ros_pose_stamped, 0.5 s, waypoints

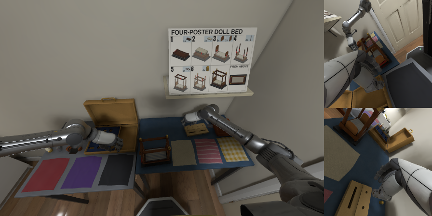R 632 -240 88, 25 -3 -97, 14 99 0, 28, tips 15 28 134, 26 72 135, 7 73 135, -11 43 71. L 430 251 167, 0 0 -100, -3 100 0, 28, tips 15 -29 134, 25 -73 136, 6 -73 135, -11 -74 131. Base. Head -4 45. Camera 137 -5 784, 70 -5 -71, -7 -100 0
right_pose: {position: {x: 0.6320, y: -0.2401, z: 0.0878}, orientation: {x: 0.067, y: 0.990, z: -0.007, w: 0.125}}
right_gripper: {position: 0.0283}
right_thumb: {thumb_x: 0.0149, thumb_y: 0.0281, thumb_z: 0.1340}
right_index: {index_x: 0.0257, index_y: 0.0724, index_z: 0.1354}
right_middle: {middle_x: 0.0070, middle_y: 0.0729, middle_z: 0.1351}
right_ring: {ring_x: -0.0107, ring_y: 0.0433, ring_z: 0.0708}
left_pose: {position: {x: 0.4302, y: 0.2514, z: 0.1673}, orientation: {x: 0.017, y: -1.000, z: 0.002, w: 0.001}}
left_gripper: {position: 0.0282}
left_thumb: {thumb_x: 0.0149, thumb_y: -0.0287, thumb_z: 0.1343}
left_index: {index_x: 0.0250, index_y: -0.0730, index_z: 0.1358}
left_middle: {middle_x: 0.0062, middle_y: -0.0732, middle_z: 0.1355}
left_ring: {ring_x: -0.0110, ring_y: -0.0737, ring_z: 0.1315}
base: {forward: 0.0000, left: 0.0000, turn_left: 0.000}
head: {pan: -0.069, tilt: 0.785}

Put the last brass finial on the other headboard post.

right_pose: {position: {x: 0.7266, y: -0.2566, z: 0.0627}, orientation: {x: 0.069, y: 0.989, z: -0.011, w: 0.132}}
right_gripper: {position: 0.0284}
right_thumb: {thumb_x: 0.0148, thumb_y: 0.0280, thumb_z: 0.1340}
right_index: {index_x: 0.0260, index_y: 0.0730, index_z: 0.1349}
right_middle: {middle_x: 0.0069, middle_y: 0.0731, middle_z: 0.1351}
right_ring: {ring_x: -0.0107, ring_y: 0.0438, ring_z: 0.0711}
left_pose: {position: {x: 0.4300, y: 0.2520, z: 0.1671}, orientation: {x: 0.017, y: -1.000, z: 0.003, w: 0.001}}
left_thumb: {thumb_x: 0.0146, thumb_y: -0.0288, thumb_z: 0.1343}
left_index: {index_x: 0.0253, index_y: -0.0735, index_z: 0.1351}
left_ring: {ring_x: -0.0110, ring_y: -0.0741, ring_z: 0.1315}
base: {forward: -0.0001, left: 0.0000, turn_left: 0.000}
